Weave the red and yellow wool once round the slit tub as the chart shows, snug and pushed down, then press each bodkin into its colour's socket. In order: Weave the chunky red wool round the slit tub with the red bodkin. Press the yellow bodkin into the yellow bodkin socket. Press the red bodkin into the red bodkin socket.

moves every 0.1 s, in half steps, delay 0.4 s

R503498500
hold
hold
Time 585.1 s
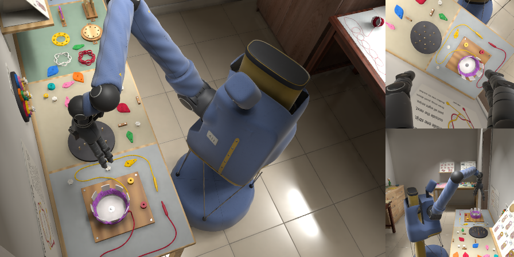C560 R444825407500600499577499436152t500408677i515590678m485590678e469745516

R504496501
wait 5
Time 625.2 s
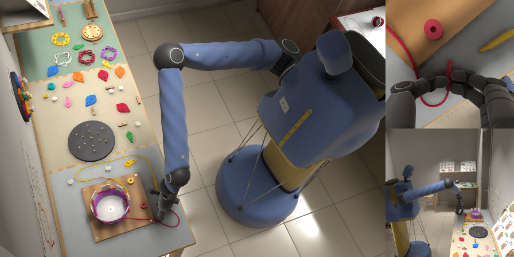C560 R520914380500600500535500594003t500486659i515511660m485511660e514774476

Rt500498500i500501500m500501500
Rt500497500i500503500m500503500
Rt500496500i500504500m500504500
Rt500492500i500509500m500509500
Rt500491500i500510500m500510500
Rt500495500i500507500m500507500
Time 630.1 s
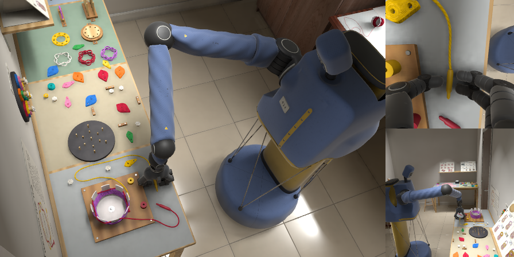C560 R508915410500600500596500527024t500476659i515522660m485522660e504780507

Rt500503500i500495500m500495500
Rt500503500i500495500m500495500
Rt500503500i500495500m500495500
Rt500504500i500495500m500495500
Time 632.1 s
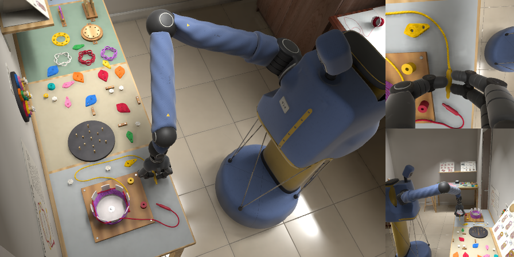C560 R505899417499600497597502526004t500485658i515512660m485512659e505771521

R443436554486508505500e523494605
R434428525486508507500e520494575
R426424498486508507500e515492547
R424426481486508507500e510492525
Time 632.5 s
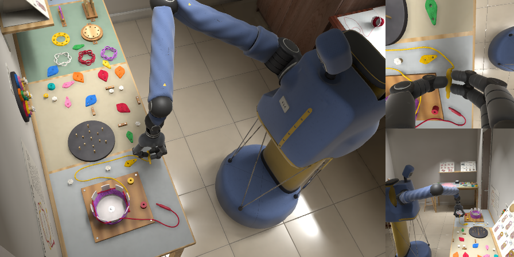C560 R496889436495599487598508520004t500485658i515512660m485512659e508768550

R426426475486510507500e508492518
R426424473484510506500e505494512
R426424473484508506500e504496509
R426426475485508509500e503496505
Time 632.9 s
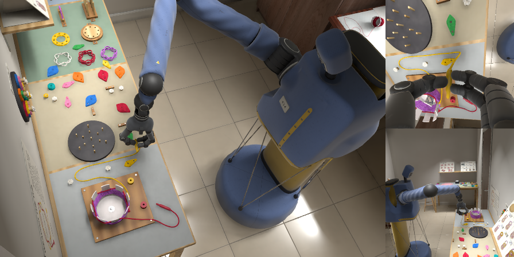C560 R480873438489597476598514513004t500485658i515512660m485512659e512766561

R424424473485510509500e502496500
R427424472484508508500e500496498
R426426473484508506500e500496494
R426426475484510506500e498498491
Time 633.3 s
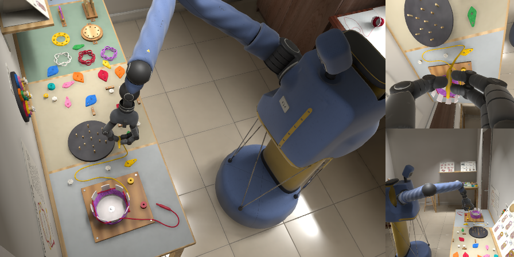C560 R463858432484593467598519504004t500485658i515512660m485512659e513764563

R426426473484510508500e498500491
R426424473484508508500e497500487
R426424473484508508500e496500483
R429424472484510508500
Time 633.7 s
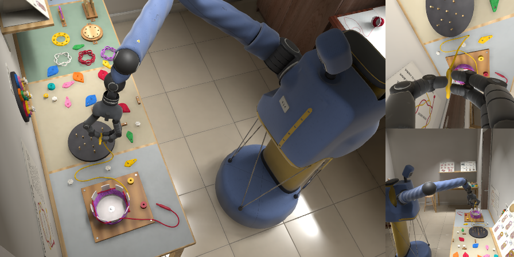C560 R446842426478588458597522495004t500485658i515512660m485512659e513761561

R433422469484510508500
R445416466483510510500
R459410459483510510500
R481406454481512510500e500488484
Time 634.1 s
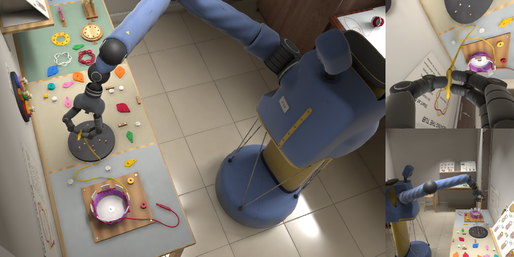C560 R429826420471581449596526487004t500485658i515512660m485512659e513760557

R500402451479512509500e503486488
R517402449481510510500e504488493
R529404448482510508500e504488493
R535404451482510508500e505486495
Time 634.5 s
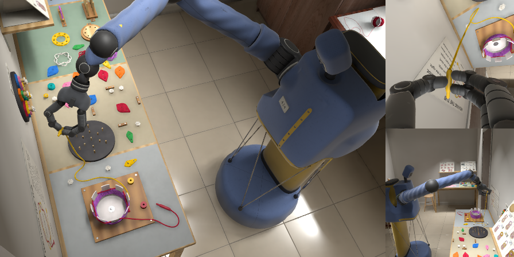C560 R419807411463573442593529476004t500485658i515512660m485512659e513757552

R535402457482510508500e509484498
R535400467482510508500e510482500
R535396474482510508500e510480502
R534394480484510508500e512480503
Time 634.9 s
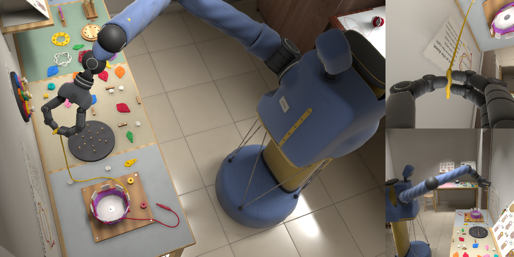C560 R423786400454562436589529465004t500485658i515512660m485512659e515753550

R533392482484508508500e512478501
R533396483484508508500e513480499
R533394483482508506500e513478497
R533392483482510506500e514476495
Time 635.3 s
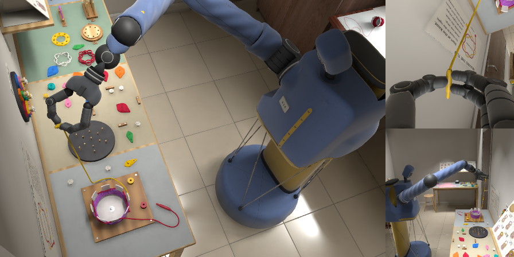C560 R430764395446550433584529454004t500485658i515512660m485512659e518747550

R532392485484510508500e515474491
R534392486484510508500e515474489
R534396486484510508500e516474487
R533392483484510508500e516472483
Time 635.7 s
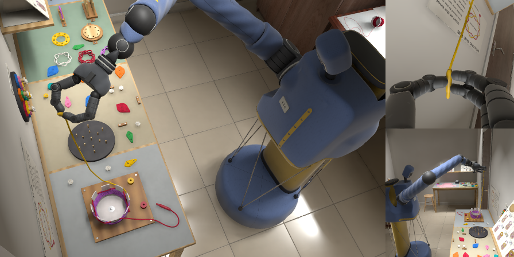C560 R436741391440539431580526445004t500485658i515512660m485512659e522740549

R533394483484508506500e515472481
R533394483484508506500e517470480
R532398485484510508500e518472478
R528414488486508507500e515478481
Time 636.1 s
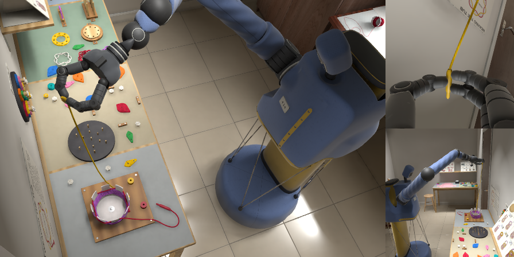C560 R443718389433527431574523437004t500485658i515512659m485512659e526733546

R523436491490506506500
R512464495493504502500
hold
hold
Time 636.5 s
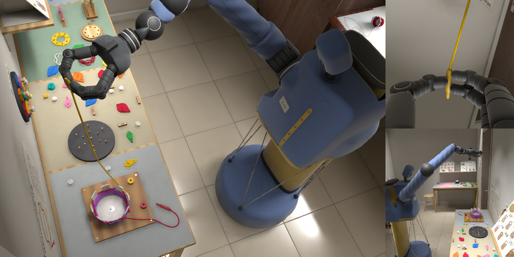C560 R449697386428517433569518430004t500485658i515512659m485512659e531726541

R504498499500500502500
hold
hold
hold
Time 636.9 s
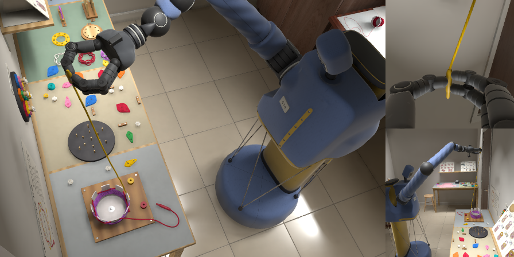C560 R449693385427514434568517429004t500485658i515512659m485512659e531724540

hold
hold
hold
hold
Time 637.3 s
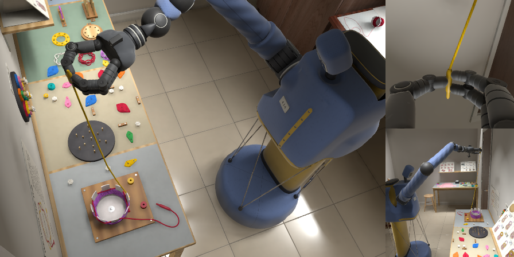C560 R450693385427514434568517429004t500485658i515512659m485512659e531724540

hold
hold
hold
R492504482499500498500t500509496i500493497m500493497
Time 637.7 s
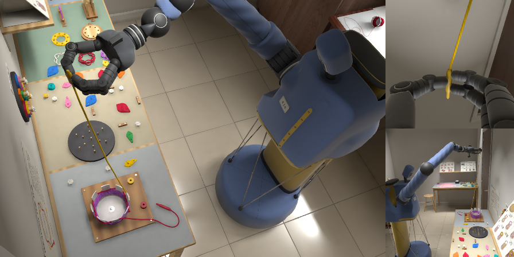C560 R449693385427514434568517428004t500485658i515512660m485512659e531724540

R478514464497500497500t500514492i500488494m500488494
R464532437495502495500t500517489i500485492m500485492
R459544426491502494500t500517488i500485491e476526438
R471552425491502494500t500518488i500484491m500484491
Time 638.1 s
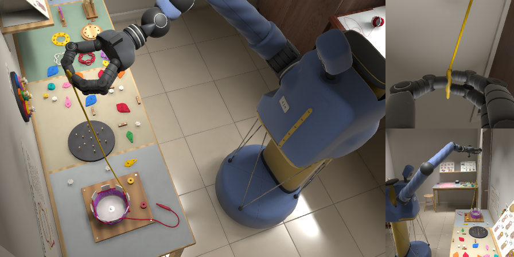C560 R449693384427514433568516428004t500485658i515511660m485512659e531725539

R485552445491502496500
R493542486493502496500
R494526533495500497500
R496506575495500497500e487522569
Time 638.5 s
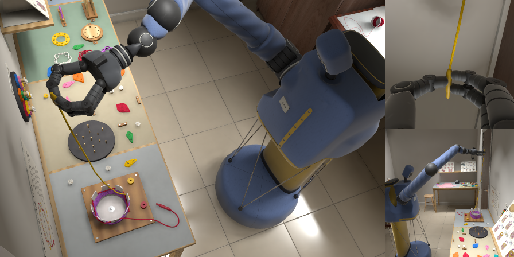C560 R440703370427515434568509427003t500485659i515511660m485511660e527729526

R503494596495500497500e495516587
R516484601497500497500
R528480594497500495500
R544476581
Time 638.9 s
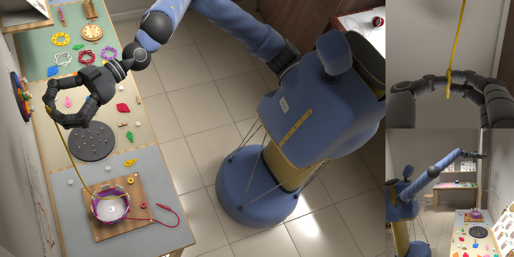C560 R438710375426514434567504426003t500485659i515511660m485511660e524734533

R559474570499500498500e518500570
R577476563497500495500e523494565
R591476558497500495500e522494561
R584488552497500495500e518500554
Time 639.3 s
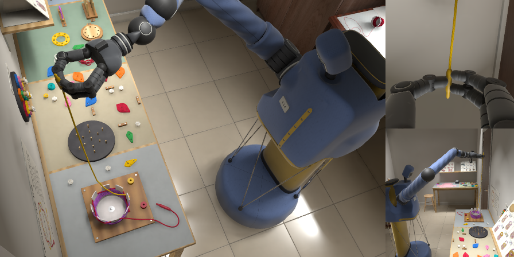C560 R443706396426513434567500426003t500485659i515511660m485511660e525736551

R567502547497502495500e514508551
R532522545498502493500e504524548
R498534543496500493500e494538548
R462546536495500495500e486548542
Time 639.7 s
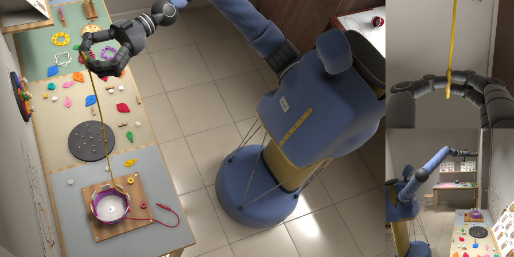C560 R459702409427513433567496426003t500485659i515511660m485511660e530734565

R442548525495500495500
R433538498495500495500
R434524467495502495500
R438514435495502495500e472508446
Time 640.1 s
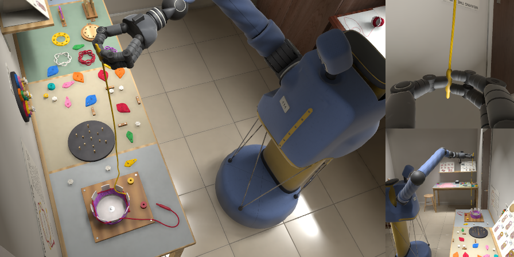C560 R459710419426514434566490425003t500485659i515511660m485511660e530741575

R445506414495500497500e473498427
R454502404494502499500e473496417
R465502399494502499500e475496409
R479502394494502499500e480496404
